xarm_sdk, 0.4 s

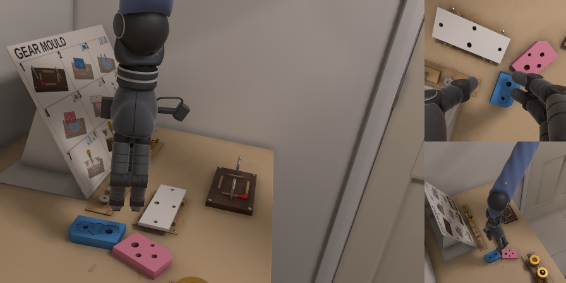R 823 -91 900, 0 0 -100, -67 75 0, 53, tips 0 -39 177, 15 36 178, -15 37 178. Base. Camera 438 355 1243, 44 -81 -38, -84 -52 16
arm.set_servo_cartesian([823.1, -91.4, 900.3, 179.9, 0.1, -138.2])
arm.set_gripper_position(294)
arm.move_thumb(0.0, -38.9, 176.9)
arm.move_index(15.2, 35.7, 178.3)
arm.move_middle(-15.2, 36.7, 178.5)
base.move(0.0, 0.0, 0.0)

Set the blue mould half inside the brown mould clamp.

arm.set_servo_cartesian([836.2, -41.5, 868.9, 180.0, 0.1, -152.6])
arm.set_gripper_position(368)
arm.move_thumb(0.0, -45.1, 176.8)
arm.move_index(15.2, 43.1, 178.2)
arm.move_middle(-15.2, 43.7, 178.3)
base.move(0.0, -0.1, -0.1)
